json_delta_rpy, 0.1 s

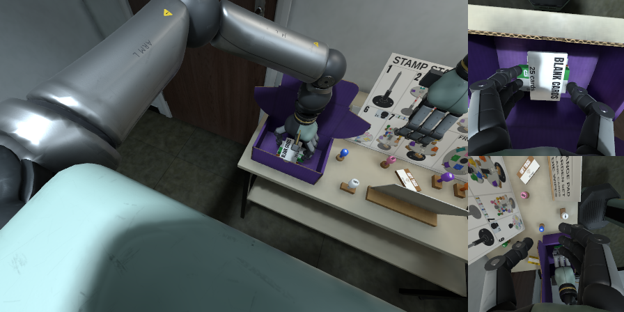R 581 -223 263, 0 0 -100, -100 10 0, 42, tips 0 -31 145, 23 29 146, 0 29 147, -23 29 147. L 547 14 63, 0 -1 -100, 1 100 -1, 73, tips 0 44 145, 23 -47 146, 0 -46 146, -23 -46 146. Base. Head 25 60. Camera 117 27 665, 45 21 -87, 42 -91 0

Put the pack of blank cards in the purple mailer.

{"left": {"position": {"x": -0.3, "y": -0.1, "z": 4.3}, "grip": 0.56, "index": {"index_x": 0.0, "index_y": 1.0, "index_z": 0.0}, "middle": {"middle_x": 0.0, "middle_y": 1.2, "middle_z": -0.2}, "ring": {"ring_x": 0.0, "ring_y": 2.0, "ring_z": 0.2}}}
